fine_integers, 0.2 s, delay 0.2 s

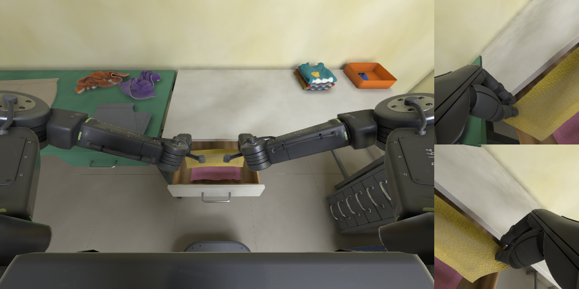R 477 -94 885, 15 0 -99, 99 -1 15, 2, tips 12 29 105, 18 44 106, 2 44 106, -11 38 103, -23 39 92. L 477 108 884, 16 0 -99, -99 1 -16, 1, tips 12 -29 106, 18 -42 105, 3 -45 107, -11 -39 103, -23 -40 92. Base. Head 0 54. Camera 127 0 1409, 58 0 -81, 0 -100 0
47709,-9436,88472,21454,21329,1616,203,1234,2924,10496,1813,4400,10577,224,4372,10565,-1081,3801,10255,-2331,3942,9217,47664,10806,88442,-21335,21443,-1683,132,1213,-2917,10580,1837,-4159,10525,325,-4460,10682,-1109,-3921,10256,-2322,-3987,9213,0,0,0,-16,9483

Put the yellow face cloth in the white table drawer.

44682,-9712,85071,21478,21530,1391,0,1518,5100,9637,1677,3295,10079,327,3838,10327,-1078,3787,10249,-2294,4027,9213,44620,10493,85109,-21452,21565,-1464,0,1423,-5371,9651,1657,-2952,10044,385,-3680,10286,-1039,-3833,10228,-2313,-3984,9213,-1,-5,0,-14,9480
